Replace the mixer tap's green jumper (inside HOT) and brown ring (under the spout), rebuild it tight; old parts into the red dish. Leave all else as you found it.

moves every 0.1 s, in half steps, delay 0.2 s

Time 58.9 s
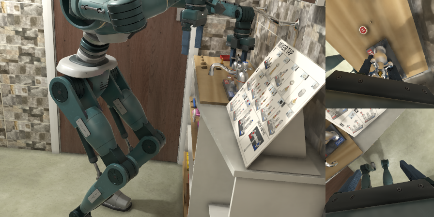C522 R529556526500600500458500409110e481523473 L585587599500600499567499426040e559532670

L500422500500492500500
L498412504500484500500
L489422515500478500500
L479450528501476502500
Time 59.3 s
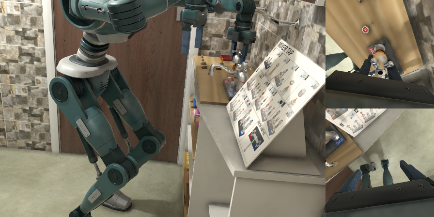C522 R529556526500600500458500409110e481523473 L585578599500600499569499428040e560529670

L472488542501474502500
L466522550500474500500
L466558550500474500500e470514557
L472582542500474500500
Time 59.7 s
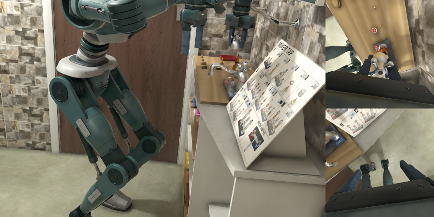C522 R529556526500600500458500409110e481523473 L582566604500600500580500441040e558525675

L480596530500474500500
L486602520500476500500
L490602513500476500500
L495596507500476500500
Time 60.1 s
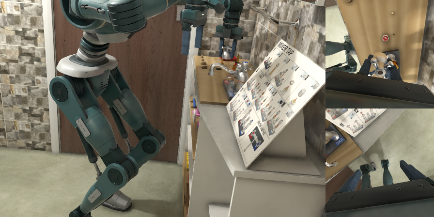C522 R529556526500600500458500409110e481523473 L575585614500600500591499460040e551532686

L498578504500480500500
L500556500500484500500
L500528500
hold
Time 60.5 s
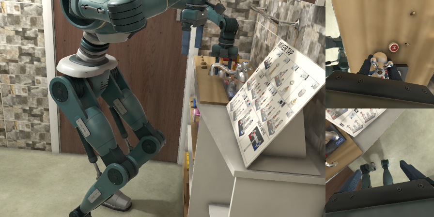C522 R529556526500600500458500409110e481523473 L574603615500600500596500473040e550537686

hold
L500500500
hold
hold
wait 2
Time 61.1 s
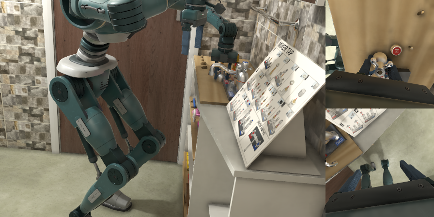C522 R529556526500600500458500409110e481523473 L574606615500600500597500477040e550538686

hold
hold
hold
L500500500500500500522
hold
L500502500
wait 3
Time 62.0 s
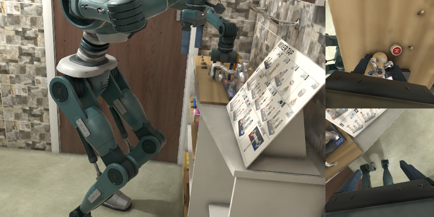C522 R529556526500600500458500409110e481523473 L574606615500600500597500477061e550538685

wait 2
L500478500
L500452500
L500426500500502500500
L500412497498506501478
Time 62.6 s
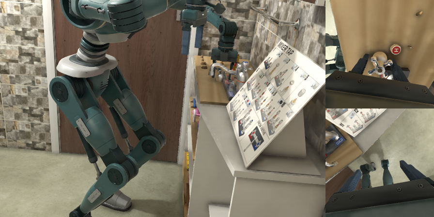C522 R529556526500600500458500409110e481523473 L574603615500600500597500477062e550538686

L505406490500512500500
L513406481500516500500
L521412469500518500500
L527416461501520502500e529468457
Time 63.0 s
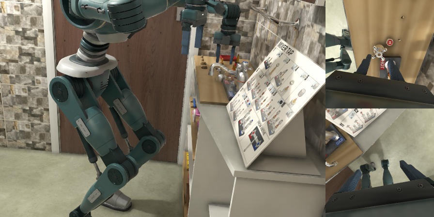C522 R529556526500600500458500409110e481523473 L575585614501600500596499471043e551532686

L534426453501520502500
L535438449500520500500
L529468457500520500500
L523498468500520500500
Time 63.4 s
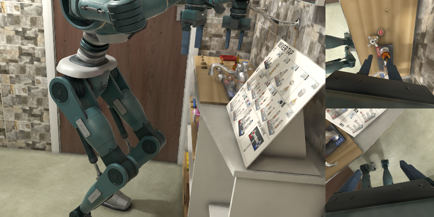C522 R529556526500600500458500409110e481523473 L581567605500600500590500457040e557526677

L513522481499514498500
L506532492499510498500
L502522499
hold
